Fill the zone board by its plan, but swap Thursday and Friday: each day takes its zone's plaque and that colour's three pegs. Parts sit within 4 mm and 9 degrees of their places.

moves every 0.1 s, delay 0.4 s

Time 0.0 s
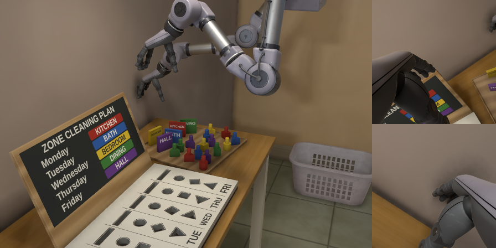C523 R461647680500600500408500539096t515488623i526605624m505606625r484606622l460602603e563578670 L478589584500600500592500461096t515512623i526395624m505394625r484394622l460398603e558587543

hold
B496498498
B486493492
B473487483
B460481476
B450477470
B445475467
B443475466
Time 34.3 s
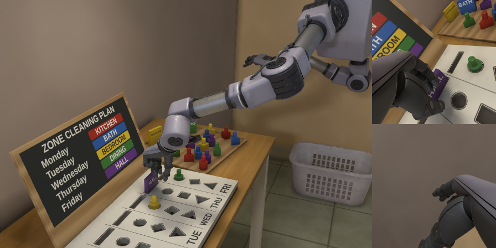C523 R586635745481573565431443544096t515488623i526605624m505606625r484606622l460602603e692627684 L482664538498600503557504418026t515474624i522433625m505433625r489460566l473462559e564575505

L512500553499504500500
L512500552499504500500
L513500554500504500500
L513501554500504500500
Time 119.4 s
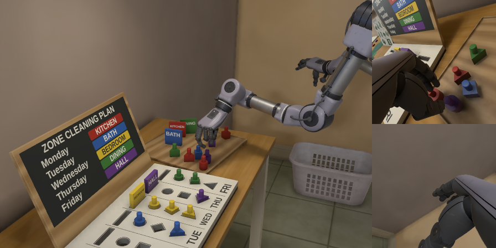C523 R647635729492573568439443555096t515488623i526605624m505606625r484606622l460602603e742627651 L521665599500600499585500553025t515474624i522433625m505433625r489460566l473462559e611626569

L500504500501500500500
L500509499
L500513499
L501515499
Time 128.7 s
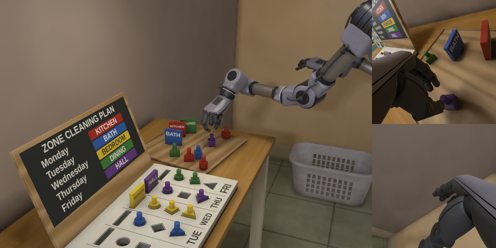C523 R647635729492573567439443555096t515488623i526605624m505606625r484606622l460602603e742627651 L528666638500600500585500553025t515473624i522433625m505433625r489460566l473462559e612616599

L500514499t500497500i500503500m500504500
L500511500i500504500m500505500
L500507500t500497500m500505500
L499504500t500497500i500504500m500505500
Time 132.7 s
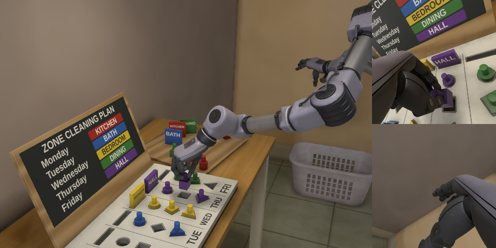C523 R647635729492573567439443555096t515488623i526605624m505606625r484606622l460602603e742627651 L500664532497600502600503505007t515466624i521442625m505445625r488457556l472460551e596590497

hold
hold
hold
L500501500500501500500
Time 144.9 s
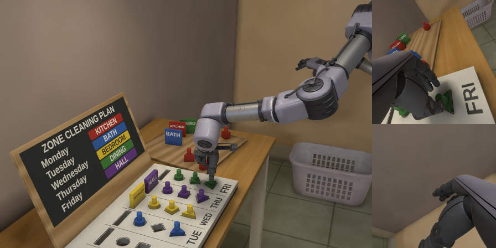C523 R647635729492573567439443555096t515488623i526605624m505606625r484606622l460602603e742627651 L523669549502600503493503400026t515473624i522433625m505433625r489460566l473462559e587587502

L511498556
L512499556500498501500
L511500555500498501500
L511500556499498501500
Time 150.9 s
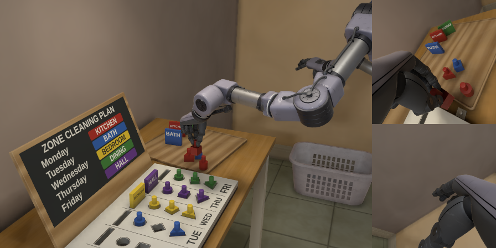C523 R647635729492573567439443555096t515488623i526605624m505606625r484606622l460602603e742627651 L509653573500600503544503410007t515464624i522441625m505443625r488457556l472460551e587594508

L485500464500497500500
L489500474500497500500
L493500484
L497500492
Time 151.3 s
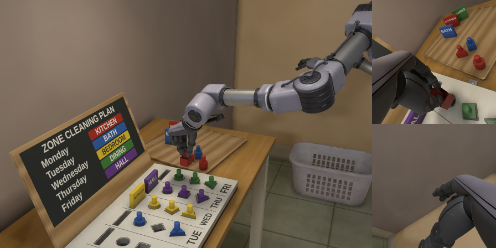C523 R647635729492573567439443555096t515488623i526605624m505606625r484606622l460602603e742627651 L500653552499600504552503415007t515464624i522441625m505443625r488457556l472460551e584582502

hold
hold
hold
B500503501
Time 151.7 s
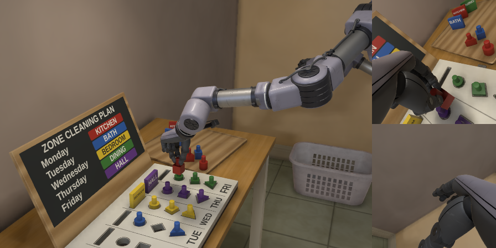C523 R647635729492573567439443555096t515488623i526605624m505606625r484606622l460602603e742627651 L495653540499600504555504417007t515464624i522441625m505443625r488457556l472460551e582579502

B499513505
B498527510
B496540514
B495551518
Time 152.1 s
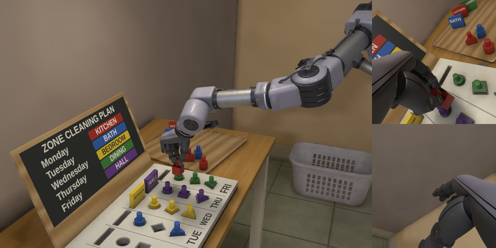C523 R647635729492573567439443555096t515488623i526605624m505606625r484606622l460602603e742627651 L495653539499600504555504417007t515464624i522441625m505443625r488457556l472460551e582579502

B494559521
B494563523
B493563523
B493560522
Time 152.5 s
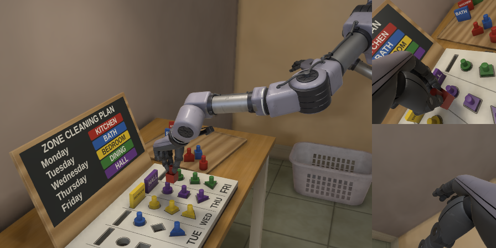C523 R636635718490573567438443553096t515488623i526605624m505606625r484606622l460602603e734627645 L489653524499600503558504418007t515464624i522441625m505443625r488457556l472460551e578579492

B494554520
B496545517
B497533512
B498519507
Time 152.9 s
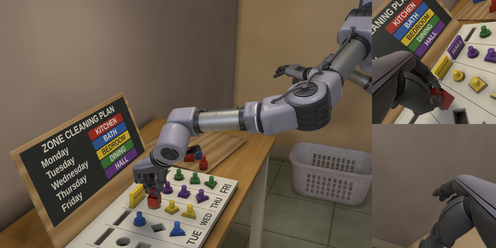C523 R611635692485573566434443549096t515488623i526605624m505606625r484606622l460602603e715627627 L478653489498600503563504422007t515464624i522441625m505443625r488457556l472460551e570579464

L502502503
hold
hold
hold
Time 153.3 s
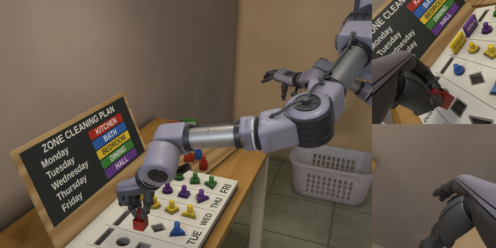C523 R596636674482573566432443546096t515488623i526605624m505606625r484606622l460602603e702627612 L472653465498600503566504425007t515464624i522441625m505443625r488457556l472460551e564579442

hold
hold
hold
L501500502499501501500
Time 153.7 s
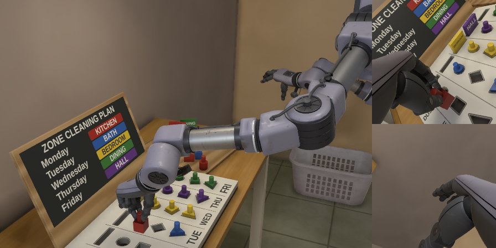C523 R596635675482573566432443546096t515488623i526605624m505606625r484606622l460602603e701627611 L473653466498600504567504425007t515464624i522441625m505443625r488457556l472460551e564580441

L501503504498502501500
L501512504499503501500
L501522504499502501500
L501527502
L501526501
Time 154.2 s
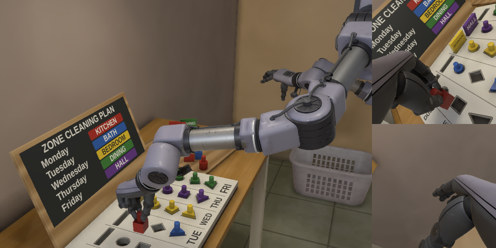C523 R596635674482573566432443546096t515488623i526605624m505606625r484606622l460602603e701627611 L473653466498600503566504425007t515464624i522441625m505443625r488457556l472460551e564579440

L500520500
L500513500
L500506500
hold
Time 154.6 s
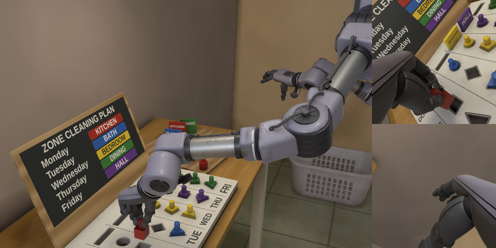C523 R596635674482573566432443546096t515488623i526605624m505606625r484606622l460602603e701627611 L473661467497600501564503423007t515464624i522441625m505443625r488457556l472460551e565587445

Lt501482494m500510495
hold
hold
L499502499500500501500
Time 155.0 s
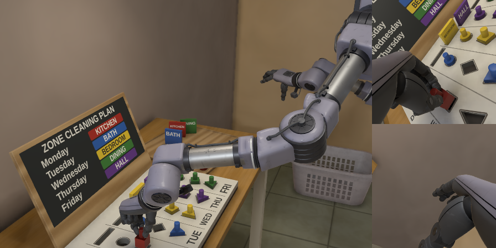C523 R596635674482573566432443546096t515488623i526605624m505606625r484606622l460602603e701627611 L473667467497600501564503423007t515464624i522441625m505443625r488457556l472460551e564591449

L499504499501500502500
L500505500501500502500
L500505500
L500505500
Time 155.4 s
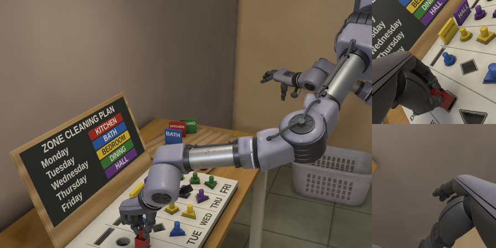C523 R596635674482573566432443546096t515488623i526605624m505606625r484606622l460602603e701627611 L473667467497600501564503423007t515465624i521441625m505443625r488457556l472460551e564592449

L500505500
L500505500
L500505500
L500505500
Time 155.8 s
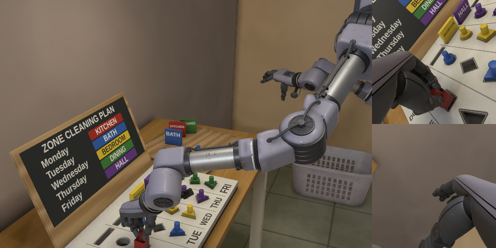C523 R596635674482573566432443546096t515488623i526605624m505606625r484606622l460602603e701627611 L473669467494600502564505423007t515465624i521441625m505443625r488457556l472460551e564593449

L500505500t502486495i499507498m500508496
L500505500t501495499i500502500m500503499
L499504500t500501500i500499500m500499500
L499503500
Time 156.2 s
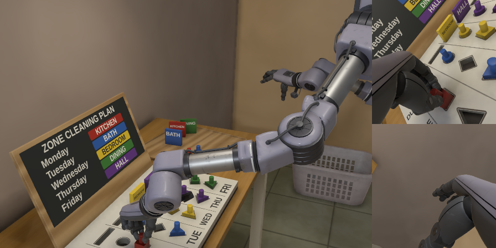C523 R596635674482573566432443546096t515488623i526605624m505606625r484606622l460602603e701627611 L473671467494600502564505423007t515465624i521441625m505443625r488457556l472460551e564594451

L500501500t499501500m500499500
Li500499500m500499500
Lt500503500i500497500m500497500
Lt500507500i501492500m500492500r500501503l500501502
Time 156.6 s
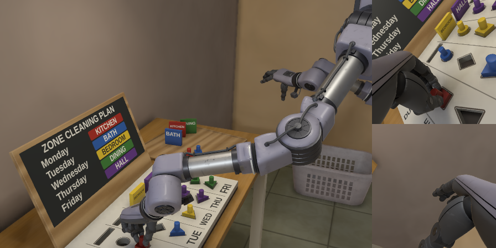C523 R596635674482573566432443546096t515488623i526605624m505606625r484606622l460602603e701627611 L473673467494600502564505423010t515466625i522440625m505442625r488457556l472460551e563595453

Lm500492500r500502506l500501504
Lt500504500i500496500m500495500r500503507l500501504
Li500501500r500501506l500501505
L500497500i500501500r500500504l500501504
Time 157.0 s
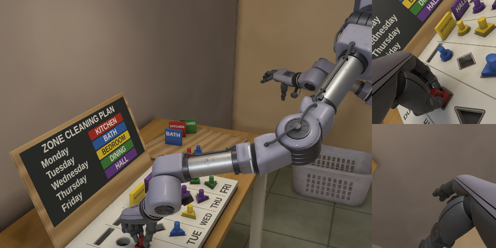C523 R596635674482573566432443546096t515488623i526605624m505606625r484606622l460602603e701627611 L473674467494600502564505423013t515467625i522438625m505440625r488457556l472460551e563595453

L500491501r500500503l500501503
L501484505500501500500l500501502
L504480517500502500500r500500501
L509480532500503500500
